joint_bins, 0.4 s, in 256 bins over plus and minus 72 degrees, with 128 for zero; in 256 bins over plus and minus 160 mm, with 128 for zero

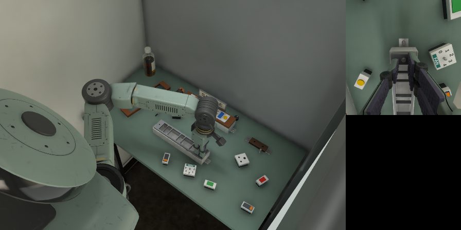R joints -56 95 88 120 85 90 24, 644 -32 60, 0 1 -100, -100 -3 0, 17. Torso joints 606. Base. Camera 94 -374 1130, 45 40 -80, 65 -76 -1

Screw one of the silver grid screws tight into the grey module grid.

128 131 129 130 126 125 39 36 127 128 128 128
